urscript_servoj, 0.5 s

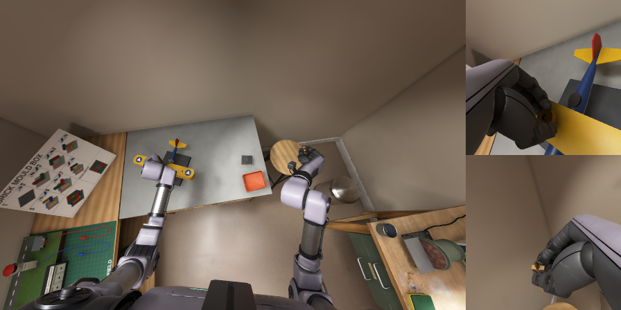R joints -12 3 135 145 62 -88, 483 -262 411, 83 8 -56, 22 -95 20, 1, tips 15 37 124, 21 52 125, 5 53 125, -11 45 120, -28 49 110. L joints -3 12 89 -17 -61 53, 443 416 163, -1 0 -100, -71 -70 1, 18, tips 16 -30 124, 22 -63 124, 5 -64 125, -12 -41 57, -27 -39 52. Torso joints 777. Base. Camera 216 4 984, 36 3 -93, 8 -100 0
servoj([-0.2134, 0.0561, 2.3588, 2.5330, 1.0789, -1.5346]) # right
rq_move(253) # right
set_thumb([0.015, 0.037, 0.124]) # right
set_index([0.021, 0.052, 0.125]) # right
set_middle([0.005, 0.053, 0.125]) # right
set_ring([-0.011, 0.045, 0.120]) # right
set_little([-0.028, 0.049, 0.110]) # right
servoj([-0.0547, 0.2026, 1.5522, -0.2957, -1.0697, 0.9200]) # left
rq_move(207) # left
set_thumb([0.016, -0.030, 0.124]) # left
set_index([0.022, -0.063, 0.124]) # left
set_middle([0.005, -0.064, 0.125]) # left
set_ring([-0.012, -0.041, 0.057]) # left
set_little([-0.027, -0.039, 0.052]) # left
set_torso([0.777])
set_base([0.000, 0.000, 0.0000])

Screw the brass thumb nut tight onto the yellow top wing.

servoj([-0.2124, 0.0529, 2.3584, 2.5305, 1.0778, -1.5358]) # right
rq_move(255) # right
set_thumb([0.019, 0.058, 0.115]) # right
set_index([0.020, 0.036, 0.118]) # right
set_middle([0.005, 0.046, 0.122]) # right
set_ring([-0.011, 0.044, 0.120]) # right
servoj([-0.0907, 0.5286, 1.5996, 0.7862, -0.9083, -0.4399]) # left
rq_move(246) # left
set_thumb([0.017, -0.048, 0.118]) # left
set_index([0.021, -0.056, 0.122]) # left
set_middle([0.005, -0.056, 0.122]) # left
set_ring([-0.012, -0.043, 0.056]) # left
